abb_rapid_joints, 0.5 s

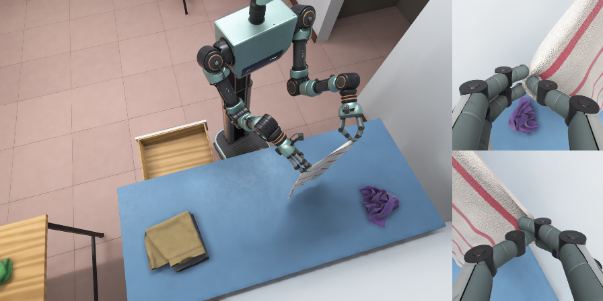R joints 27 -9 117 13 -86 35, 643 -129 1347, 81 34 -47, 57 -62 54, 0, tips 0 1 143, 12 -3 145, -12 15 145. L joints 27 -12 117 10 -86 31, 642 111 1347, 81 -35 -47, -58 -58 -57, 0, tips 0 7 145, 12 -7 147, -12 -8 147. Torso joints 939. Base. Camera 800 -554 2301, -37 17 -91, 50 86 -4
T_ROB_R: MoveAbsJ [27.3,-8.9,117.4,12.5,-86.3,35.2], vmax, fine, tool0;
T_ROB_R: g_MoveTo 0.0;
T_ROB_R: Set_thumb [0.0,1.0,143.3];
T_ROB_R: Set_index [11.5,-2.5,145.4];
T_ROB_R: Set_middle [-11.5,15.2,145.0];
T_ROB_L: MoveAbsJ [27.2,-12.0,117.1,10.3,-86.3,31.2], vmax, fine, tool0;
T_ROB_L: g_MoveTo 0.0;
T_ROB_L: Set_thumb [0.0,7.0,144.6];
T_ROB_L: Set_index [11.5,-6.7,147.2];
T_ROB_L: Set_middle [-11.5,-7.5,147.5];
Set_torso [938.5];
Set_base [0.0,0.0,0.0];

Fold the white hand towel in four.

T_ROB_R: MoveAbsJ [27.4,-9.5,117.4,11.9,-86.3,34.9], vmax, fine, tool0;
T_ROB_R: Set_thumb [0.0,22.7,127.5];
T_ROB_R: Set_index [11.5,-21.5,133.8];
T_ROB_R: Set_middle [-11.5,-1.2,137.5];
T_ROB_L: MoveAbsJ [27.2,-11.1,117.1,11.0,-86.2,31.7], vmax, fine, tool0;
T_ROB_L: g_MoveTo 0.4;
T_ROB_L: Set_thumb [0.0,-19.3,128.0];
T_ROB_L: Set_index [11.5,16.2,134.3];
T_ROB_L: Set_middle [-11.5,17.3,133.7];
Set_base [-7.0,-34.1,0.9];
